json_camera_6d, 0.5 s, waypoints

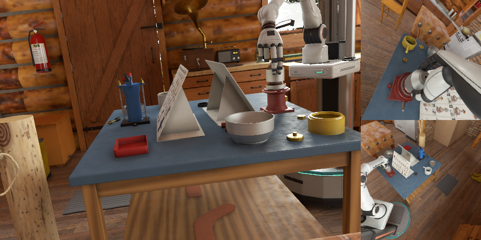R 448 -240 1487, 9 96 25, -20 26 -95, 75, tips 22 18 177, 33 113 178, 9 115 178, -15 61 80, -31 60 72. Base. Camera 1097, -11 -97 -23
{"arm": {"position": [0.448, -0.240, 1.487], "rotation": [0.976, -0.037, -0.214, -0.197, 0.260, -0.945], "gripper": 0.075, "thumb": [0.022, 0.018, 0.177], "index": [0.033, 0.113, 0.178], "middle": [0.009, 0.115, 0.178], "ring": [-0.015, 0.061, 0.080], "little": [-0.031, 0.060, 0.072]}, "base": [0.000, 0.000, 0.000]}

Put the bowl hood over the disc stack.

{"arm": {"position": [0.449, -0.230, 1.489], "rotation": [0.976, -0.034, -0.214, -0.199, 0.256, -0.946], "gripper": 0.060, "thumb": [0.021, 0.028, 0.176], "index": [0.033, 0.107, 0.177], "middle": [0.009, 0.109, 0.177], "ring": [-0.015, 0.061, 0.079], "little": [-0.031, 0.059, 0.072]}, "base": [0.000, 0.000, 0.000]}
